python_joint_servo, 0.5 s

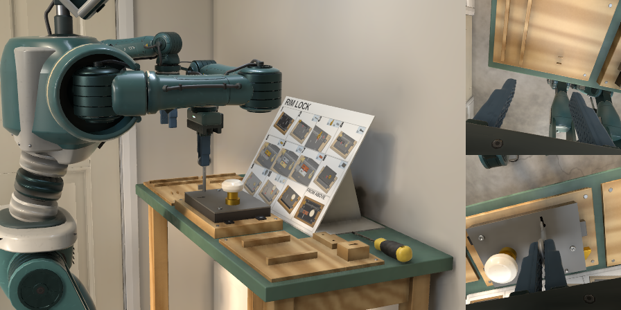R joints 90 10 -89 105 -89 91 94, 354 40 134, 0 1 -100, -1 100 1, 5. L joints 105 74 -92 126 -79 97 53, 348 297 192, 0 0 -100, 0 -100 0, 66. Torso joints 426. Base. Camera -223 -1515 477, 38 90 -20, 92 -39 0
right.servo_j([1.575, 0.173, -1.548, 1.824, -1.559, 1.583, 1.644])
right.gripper.move(0.005)
left.servo_j([1.827, 1.287, -1.609, 2.197, -1.387, 1.699, 0.918])
left.gripper.move(0.066)
torso.move(0.426)
base.move(0.000, 0.000, 0.000)

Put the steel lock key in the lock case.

right.servo_j([1.559, 0.174, -1.563, 1.832, -1.580, 1.567, 1.648])
right.gripper.move(0.000)
